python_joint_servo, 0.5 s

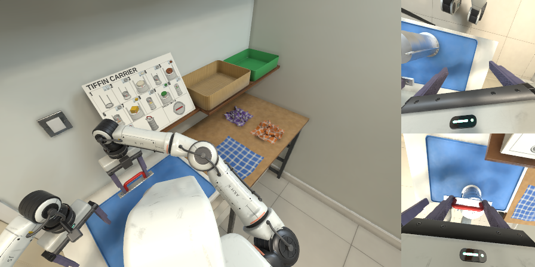R joints 121 -2 -110 43 -52 102 37, 532 -26 278, -6 -1 -100, 11 -99 0, 90. L joints 112 40 -88 98 -70 103 -92, 441 182 238, 0 -1 -100, -47 88 0, 128. Torso joints 281. Base. Camera 38 -4 900, 59 -43 -69, -62 -78 -5
right.servo_j([2.106, -0.035, -1.918, 0.753, -0.915, 1.781, 0.639])
right.gripper.move(0.090)
left.servo_j([1.959, 0.701, -1.538, 1.709, -1.227, 1.800, -1.603])
left.gripper.move(0.128)
torso.move(0.281)
base.move(0.000, 0.000, 0.000)

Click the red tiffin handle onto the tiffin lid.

right.servo_j([2.237, 0.192, -1.935, 1.183, -0.848, 1.687, 0.787])
right.gripper.move(0.076)
left.servo_j([1.959, 0.701, -1.538, 1.708, -1.227, 1.801, -1.604])
